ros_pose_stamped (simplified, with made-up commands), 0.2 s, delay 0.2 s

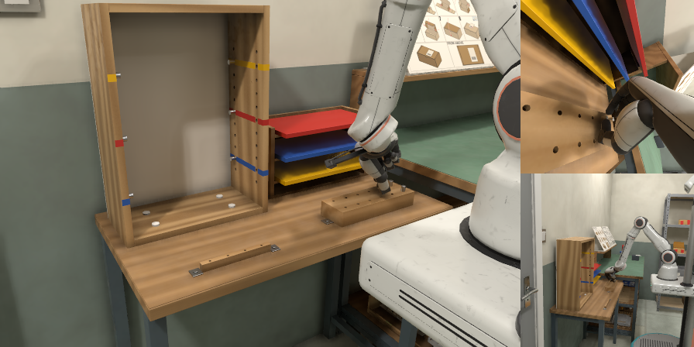R 569 -279 50, -5 -48 -87, 85 -48 22, 3, tips 24 49 155, 25 85 157, 9 62 106, -14 57 94, -30 56 84. Base. Camera -181 561 480, 80 -49 -35, -52 -85 0
pose: {position: {x: 0.5686, y: -0.2789, z: 0.0500}, orientation: {x: 0.849, y: 0.464, z: -0.142, w: 0.207}}
gripper: {position: 0.0031}
thumb: {thumb_x: 0.0242, thumb_y: 0.0490, thumb_z: 0.1549}
index: {index_x: 0.0252, index_y: 0.0848, index_z: 0.1570}
middle: {middle_x: 0.0091, middle_y: 0.0621, middle_z: 0.1058}
ring: {ring_x: -0.0140, ring_y: 0.0571, ring_z: 0.0937}
little: {little_x: -0.0305, little_y: 0.0557, little_z: 0.0841}
base: {forward: 0.0000, left: 0.0000, turn_left: 0.000}

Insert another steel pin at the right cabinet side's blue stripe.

pose: {position: {x: 0.5684, y: -0.2788, z: 0.0496}, orientation: {x: 0.849, y: 0.464, z: -0.142, w: 0.207}}
gripper: {position: 0.0000}
thumb: {thumb_x: 0.0242, thumb_y: 0.0550, thumb_z: 0.1549}
index: {index_x: 0.0263, index_y: 0.0775, index_z: 0.1572}
middle: {middle_x: 0.0090, middle_y: 0.0622, middle_z: 0.1060}
ring: {ring_x: -0.0140, ring_y: 0.0571, ring_z: 0.0938}
little: {little_x: -0.0301, little_y: 0.0558, little_z: 0.0841}
